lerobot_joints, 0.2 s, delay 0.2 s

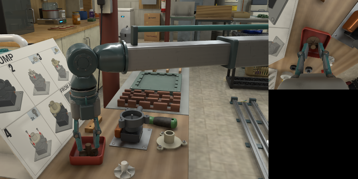R joints -29 91 272 272 0 -91 -91, 923 494 39, 0 0 -100, -86 -50 0, 32. Torso joints 514. Base. Camera 678 1035 407, 20 -92 -35, -98 -21 0
{"j1.pos": -29.5, "j2.pos": 91.3, "j3.pos": 271.6, "j4.pos": 271.6, "j5.pos": 0.0, "j6.pos": -91.3, "j7.pos": -90.8, "grip.pos": 33, "t1.pos": 514.4, "forward.pos": 0.0, "left.pos": 0.0, "turn_left.pos": 0.0}

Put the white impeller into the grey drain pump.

{"j1.pos": -31.5, "j2.pos": 93.4, "j3.pos": 260.3, "j4.pos": 260.4, "j5.pos": 0.0, "j6.pos": -93.4, "j7.pos": -88.8, "grip.pos": 37, "t1.pos": 514.4, "forward.pos": 0.0, "left.pos": -0.2, "turn_left.pos": 0.0}
